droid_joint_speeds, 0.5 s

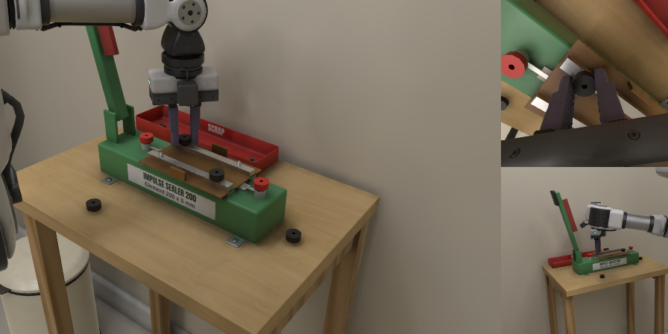R joints -61 101 93 99 79 86 -80, 747 105 94, 0 0 -100, 68 -73 0, 23. Torso joints 590. Base. Camera 76 -327 487, 79 36 -49, 43 -90 5

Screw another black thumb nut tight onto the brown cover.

[0.00, -0.08, -0.07, 0.00, 0.07, 0.08, 1.91, 1.00, 0.000, 0.000, 0.000, 0.000]
